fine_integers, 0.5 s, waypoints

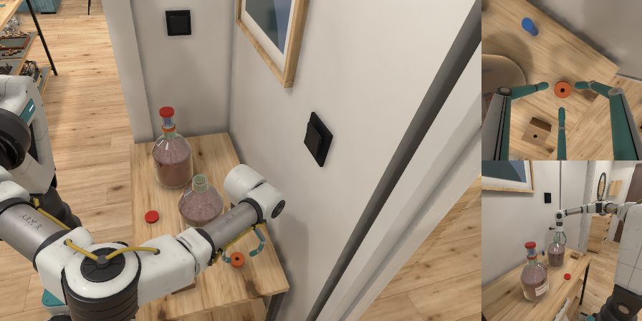R 590 -205 831, 0 1 -100, 18 -98 -1, 64, tips 0 -38 200, 33 19 200, -33 19 199. Camera 486 -680 1649, 14 72 -68, 99 -14 6
59014,-20499,83093,-31236,-2774,-80,6423,0,-3839,19961,3342,1918,19972,-3341,1938,19950

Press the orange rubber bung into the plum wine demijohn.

59046,-20646,81746,-31270,-2785,-68,6431,0,-3859,19982,3315,1987,19980,-3395,1902,19960
